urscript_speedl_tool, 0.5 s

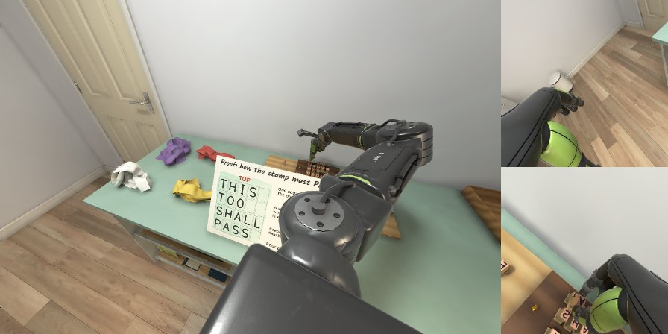R 314 512 688, 0 100 0, 24 0 97, 4, tips 15 33 124, 16 59 125, 7 45 63, -10 42 56, -22 41 51. L -571 239 -69, 0 100 0, 87 0 -50, 96, tips 15 12 123, 21 -106 124, 4 -106 125, -13 -107 122, -28 -104 102. Base. Head -60 40. Camera 614, 0 65 76, 100 0 0

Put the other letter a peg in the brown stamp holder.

speedl(in_tool([-0.050, 0.028, 0.048, -0.01, 0.00, 0.24]), a=5) # right
rq_move(255) # right
set_thumb([0.000, 0.000, 0.000]) # right
set_index([0.000, 0.000, 0.000]) # right
set_middle([0.000, 0.000, 0.000]) # right
set_ring([0.000, 0.000, 0.000]) # right
set_little([0.000, 0.000, 0.000]) # right
speedl(in_tool([0.000, 0.000, 0.000, 0.00, 0.00, 0.00]), a=5) # left
rq_move(0) # left
set_thumb([0.000, 0.000, 0.000]) # left
set_index([0.000, 0.000, 0.000]) # left
set_middle([0.000, 0.000, 0.000]) # left
set_ring([0.000, 0.000, 0.000]) # left
set_little([0.000, 0.000, 0.000]) # left
set_base([0.000, 0.000, 0.000])
set_head([0.00, 0.00])
